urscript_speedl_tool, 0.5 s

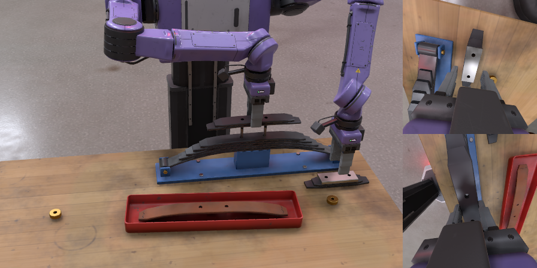R 148 724 1193, 0 100 0, 13 0 -99, 40. L 381 825 1125, 0 100 0, 14 0 -99, 54. Base. Camera 894, 0 55 84, 100 0 0

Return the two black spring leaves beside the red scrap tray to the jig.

speedl(in_tool([0.001, 0.001, 0.085, 0.00, 0.00, 0.00]), a=5) # right
rq_move(175) # right
speedl(in_tool([0.002, 0.004, 0.091, 0.00, 0.00, 0.02]), a=5) # left
rq_move(109) # left
set_base([0.000, 0.000, 0.000])
